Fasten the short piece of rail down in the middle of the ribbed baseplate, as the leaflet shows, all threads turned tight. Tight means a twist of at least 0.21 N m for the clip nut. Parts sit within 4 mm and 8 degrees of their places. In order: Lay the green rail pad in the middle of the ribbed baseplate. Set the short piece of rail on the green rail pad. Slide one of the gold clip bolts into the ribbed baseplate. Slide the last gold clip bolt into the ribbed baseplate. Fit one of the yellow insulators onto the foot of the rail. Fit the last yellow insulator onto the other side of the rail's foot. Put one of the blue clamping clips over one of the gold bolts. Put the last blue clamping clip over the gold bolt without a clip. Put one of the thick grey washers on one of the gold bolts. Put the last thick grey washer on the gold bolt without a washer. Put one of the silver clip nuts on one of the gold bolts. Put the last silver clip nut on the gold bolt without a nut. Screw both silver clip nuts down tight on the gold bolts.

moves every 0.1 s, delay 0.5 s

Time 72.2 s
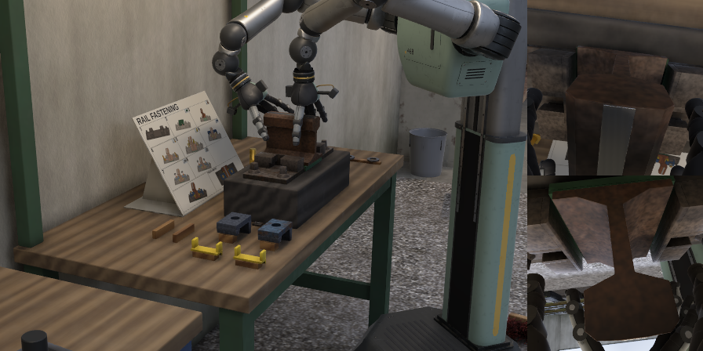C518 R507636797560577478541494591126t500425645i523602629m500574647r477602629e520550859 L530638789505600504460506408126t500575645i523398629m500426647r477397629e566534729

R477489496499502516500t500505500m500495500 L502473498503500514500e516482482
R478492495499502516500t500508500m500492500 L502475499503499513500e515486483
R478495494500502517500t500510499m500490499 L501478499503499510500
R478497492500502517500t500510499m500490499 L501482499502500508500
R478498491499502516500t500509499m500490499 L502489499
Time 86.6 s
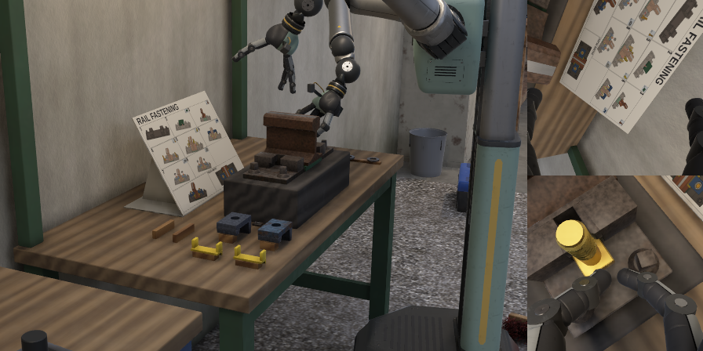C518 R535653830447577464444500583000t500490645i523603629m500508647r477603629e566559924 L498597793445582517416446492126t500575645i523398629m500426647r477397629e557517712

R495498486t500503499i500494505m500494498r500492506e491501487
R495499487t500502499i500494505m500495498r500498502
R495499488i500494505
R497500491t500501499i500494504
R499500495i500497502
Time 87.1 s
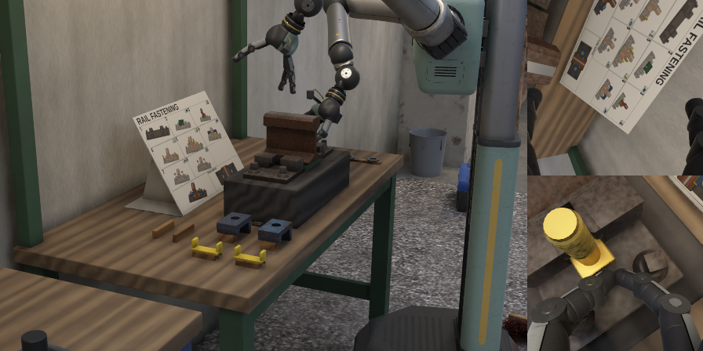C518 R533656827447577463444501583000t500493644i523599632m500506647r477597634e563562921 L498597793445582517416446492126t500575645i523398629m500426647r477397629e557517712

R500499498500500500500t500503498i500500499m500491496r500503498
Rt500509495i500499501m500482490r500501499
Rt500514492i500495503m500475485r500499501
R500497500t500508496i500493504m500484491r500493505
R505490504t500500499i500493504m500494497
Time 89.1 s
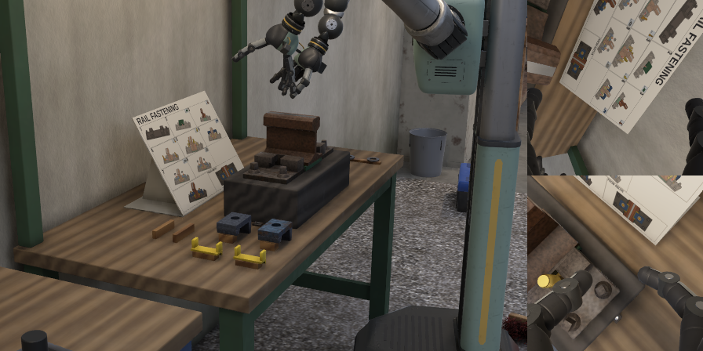C518 R516619845446581477466503594041t500470645i523602629m500528647r477603629e576533927 L498597793445582517416446492126t500575645i523398629m500426647r477397629e557517712

R460500533501511500500
R462501533501511500500
R462505533501511500500e488506489
R463511532501510501500e486508487
R465521529501510501500e483517487
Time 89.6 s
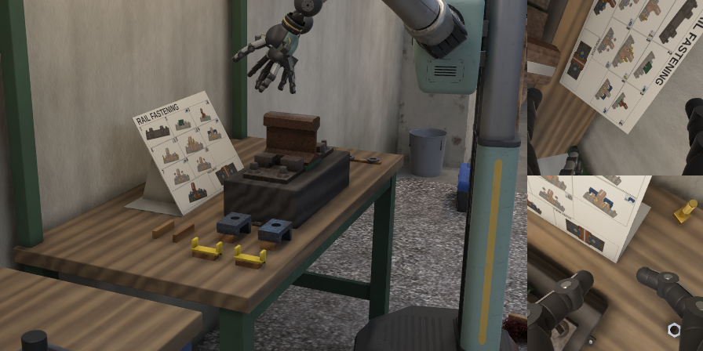C518 R494619864446584489485503599038t500471645i523602629m500527647r477603629e575535927 L498597793445582517416446492126t500575645i523398629m500426647r477397629e556517712

R471531525501510501500e481524487
R478540518501510501500e481528486
R484545513501510502500e482529485
R488549510501509502500
R490550508501509502500
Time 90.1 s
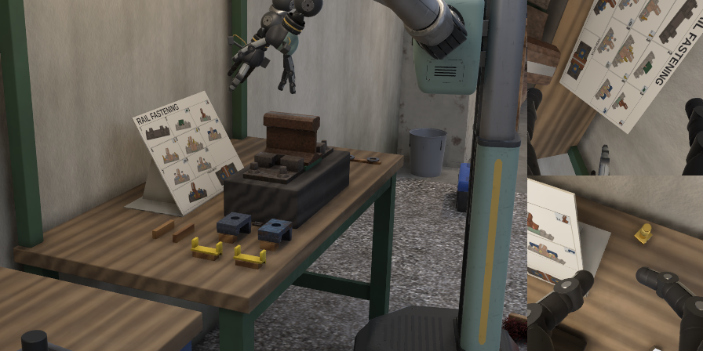C518 R473624882446584501504501600038t500471645i523602629m500527647r477603629e569540923 L498597793445582517416446492126t500575645i523398629m500426647r477397629e557517712

R489546506500508502500
R487541506500506502500
R487533506500505501500
R490521504500503501500
R495510502
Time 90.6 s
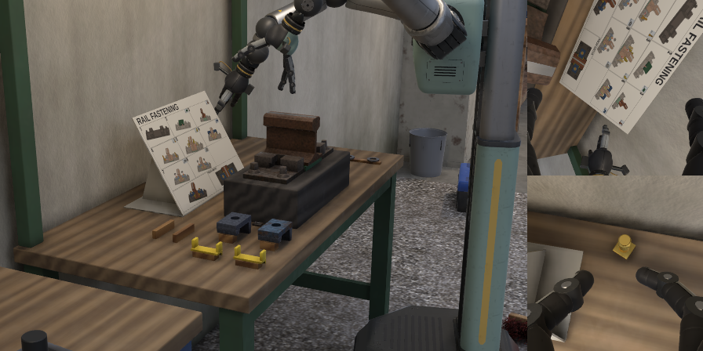C518 R463650890446583513522500597038t500471645i523602629m500527647r477603629e560555915 L498597793445582517416446492126t500575645i523398629m500426647r477397629e557517712

hold
hold
hold
R501499500
hold
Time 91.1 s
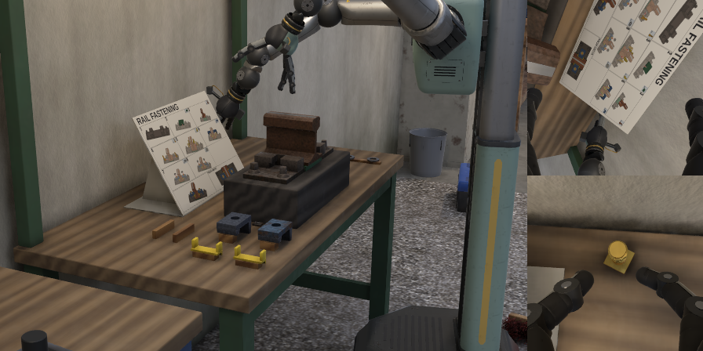C518 R457665893445582517530500596038t500471645i523602629m500527647r477603629e556568908 L498597793445582517416446492126t500575645i523398629m500426647r477397629e557517712

R498504501
R494513504500501500500
R490519505500502500500
R488520505e496527481
R490517504t500503500m500497500e497526483
R494512503t500507500m500493500e498520486
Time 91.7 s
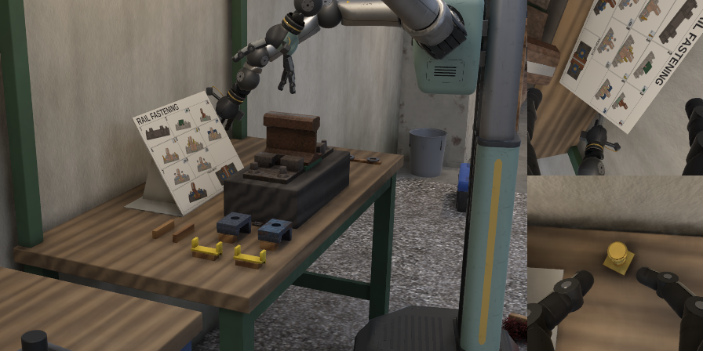C518 R456666893445582517530500596038t500471645i523602629m500527647r477603629e555568907 L498597793445582517416446492126t500575645i523398629m500426647r477397629e557517712

R497505502t500510500m500490500
Rm500493500
Rt500505499i500499501m500493498r500498502
Rt500510497i500495504m500485494r500496504
R501499500t500514494i500494505m500477489r500494505
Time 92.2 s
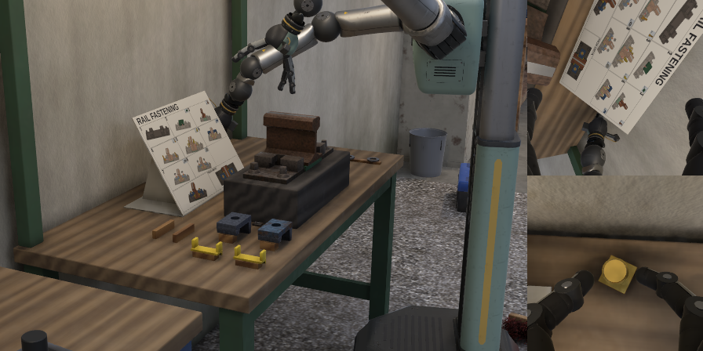C518 R450676895446582518531500595033t500473645i523602629m500524647r477603629e554579899 L498597793445582517416446492126t500575645i523398629m500426647r477397629e557517712

R501499500t500515494i500494505m500477490r500494505
Rt500515494i500494505m500477490r500494505
Ri500494505r500494505
R502494500i500493505r500493505
R502486500i500493504
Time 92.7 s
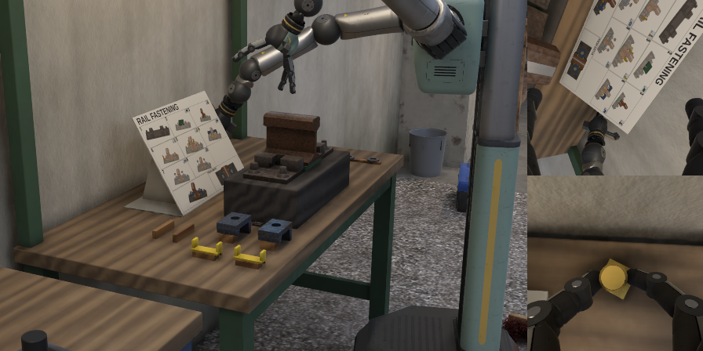C518 R450676896446582518531500595016t500482644i523599632m500516645r477600632e554580899 L498597793445582517416446492126t500575645i523398629m500426647r477397629e557517712

R503473500500501500500i500494504
R508462498500502500500i500493504r500495503
R516455496500504500500i500493504r500495503
R524455493500507500500i500496502r500495503
R530456490500509500500i500497501r500496502
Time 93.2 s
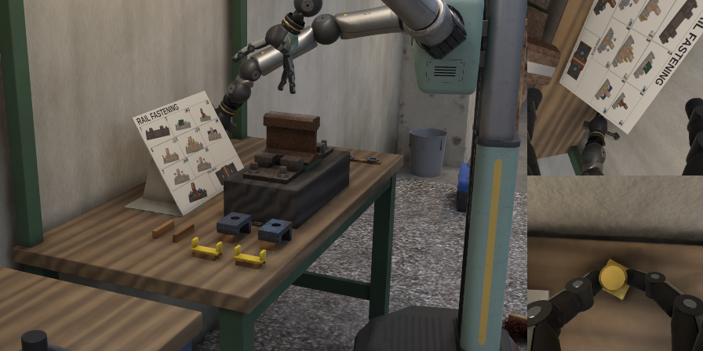C518 R450674895446582518531500595015t500482644i523590639m500515645r477590639e554579900 L498597793445582517416446492126t500575645i523398629m500426647r477397629e557517712

R533458489500510500500i500497501
R536459488501511500500
R537461488501511499500i500497501r500497501
R537461487500511499500e502475497
R537461488500512500500e502466491
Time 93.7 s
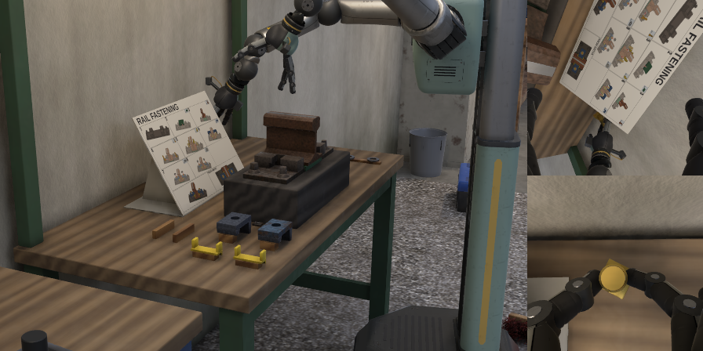C518 R461650892448582524542501591015t500482644i523581644m500515645r477584643e557562910 L498597793445582517416446492126t500575645i523398629m500426647r477397629e557517712

R537462488500512499500r500497501e503457484
R537463488500511499500e505452478
R538462488501511499500e509449475
R539461488501511499500e513448473
R537463489500511499500e517450472
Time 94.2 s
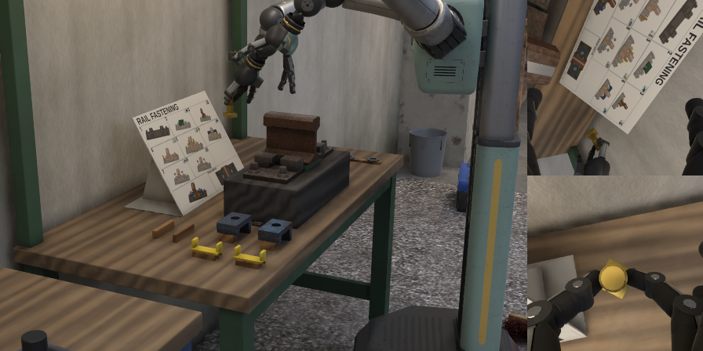C518 R479631886453582533558501581015t500482644i523578645m500515645r477580644e560547912 L498597793445582517416446492126t500575645i523398629m500426647r477397629e557517712

R534466490500510499500e521453471
R530470491500508499500e521459473
R524476494500505499500e519469479
R515485496500503499500e512482486
R507493499e504494493
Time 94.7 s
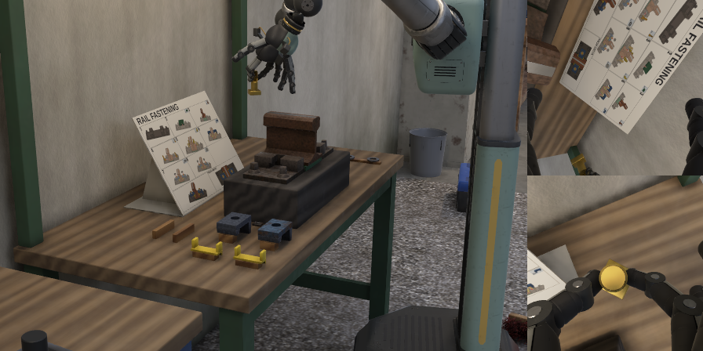C518 R498612879460582542573501569015t500482644i523578645m500515645r477578645e566519900 L498597793445582517416446492126t500575645i523398629m500426647r477397629e557517712

hold
hold
hold
B500502500
B500507500
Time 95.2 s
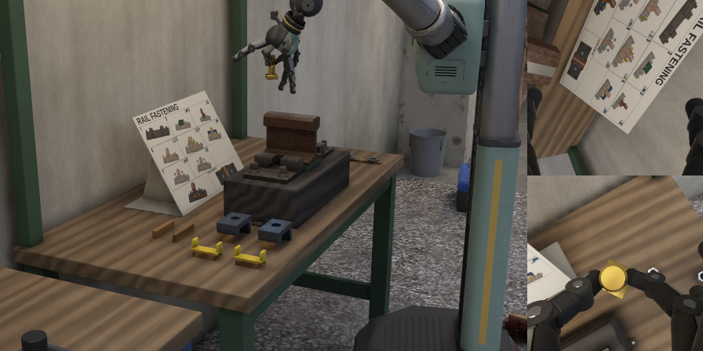C518 R508601876464582545578500562015t500482644i523578645m500515645r477578645e575505891 L498597793445582517416446492126t500575645i523398629m500426647r477397629e557517712

B499515500
B499524500
B499532500
B499539501
B498546501
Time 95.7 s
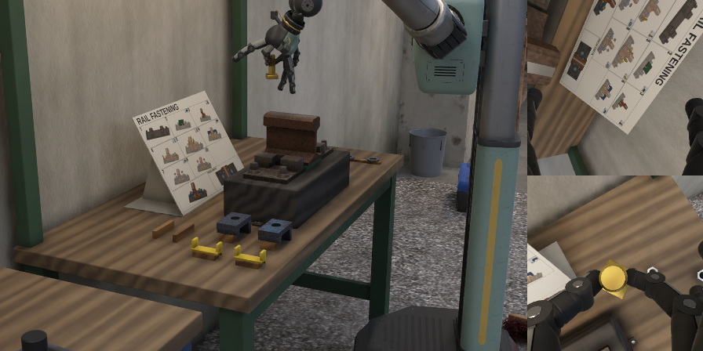C518 R508601875464582545578500562015t500482644i523578645m500515645r477578645e575505890 L498596792445582517416446492126t500575645i523398629m500426647r477397629e556517711

B498551500
B498555500
B498560501
B497562501
B497566501
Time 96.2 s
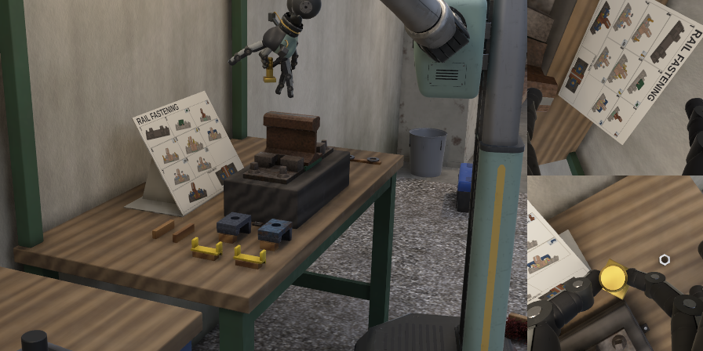C518 R505601856464582545578500562015t500482644i523578645m500515645r477578645e572505871 L496597773445582517416446492126t500575645i523398629m500426647r477397629e554517692

B497568500
B498568500
B498567501
B497564501
B497561501
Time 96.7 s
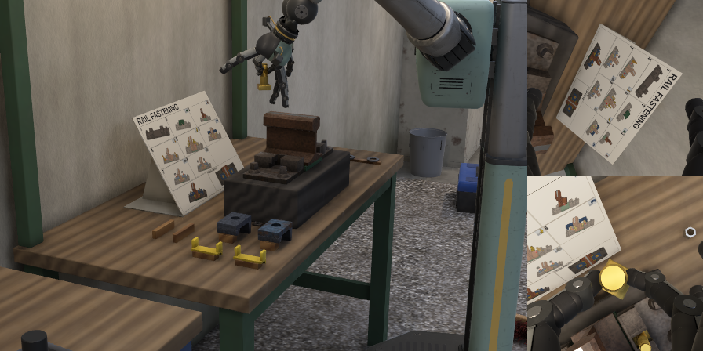C518 R501601824464582545578500562015t500482644i523578645m500515645r477578645e567505839 L491597740445582517416446492126t500575645i523398629m500426647r477397629e550517660

B498559500
R502498501 B498553500
B498549500
B499543501
B499536501
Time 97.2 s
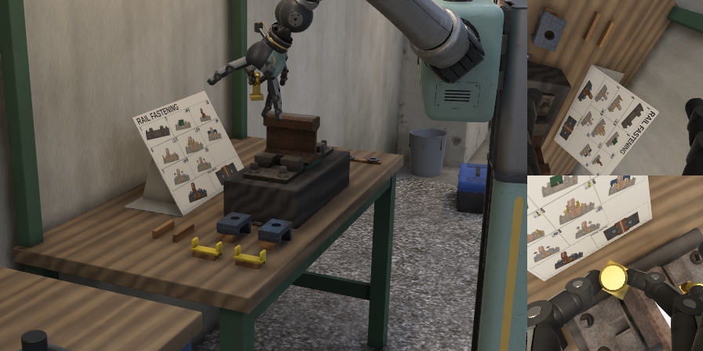C518 R495601784464582545578500563015t500482644i523578645m500515645r477578645e562505803 L486597700445582517416446492126t500575645i523398629m500426647r477397629e545517624

B499528500
B499520500
B500511500
hold
hold
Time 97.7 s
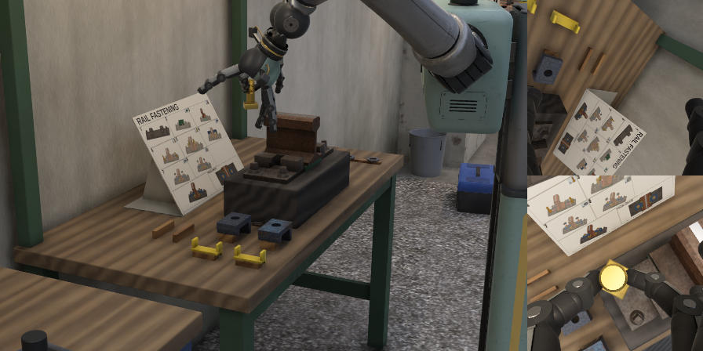C518 R492601761464582545578500563015t500482644i523578645m500515645r477578645e559505778 L482597678445582517416446491126t500575645i523398629m500426647r477397629e541517599

hold
hold
hold
hold
hold
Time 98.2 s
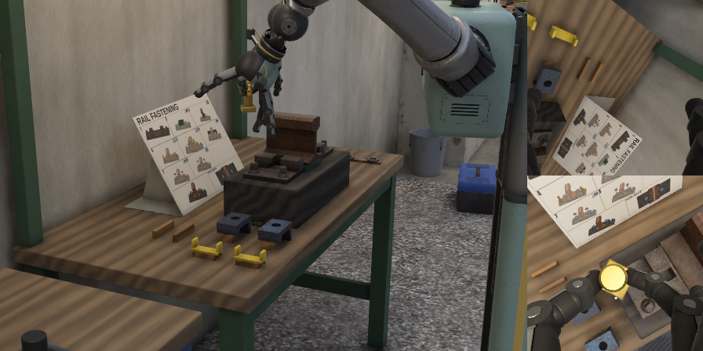C518 R491601756464582545578500563015t500482644i523578645m500515645r477578645e558505772 L482597673445582517416446492126t500575645i523398629m500426647r477397629e540517593

hold
R502500501500501500500
R507509502500504500500
R512520502500508500500e491506489
R515528503500512500500e489507481
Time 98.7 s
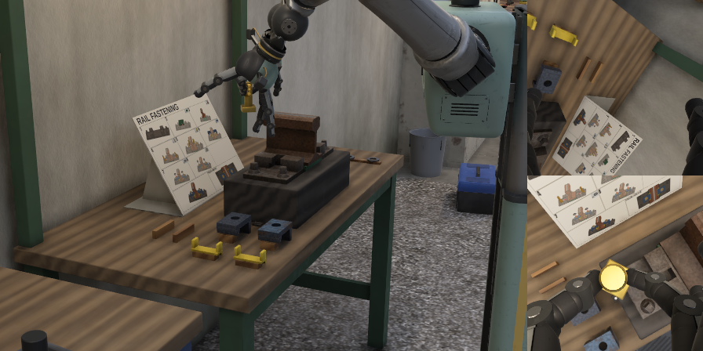C518 R491601756464582545578500563015t500482644i523578645m500515645r477578645e558505772 L482597673445582517416446491126t500575645i523398629m500426647r477397629e541517593

R516531503500516500500e484514481
R516532504500517500500e480521486
R515533504500518500500
R514533505500518501500
R514535505500518500500
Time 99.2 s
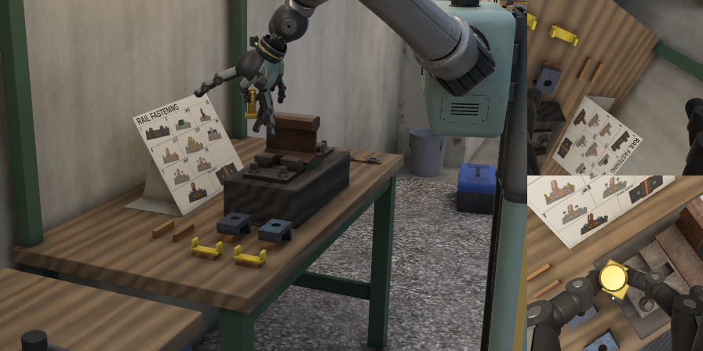C518 R495610757470582548585500553015t500482644i523578645m500515645r477578645e555507767 L482597673445582517416446491126t500575645i523398629m500426647r477397629e541517593

R512536505500517500500
R510536505500514500500
R507531504500508500500
R505524504500504500500
R503513503
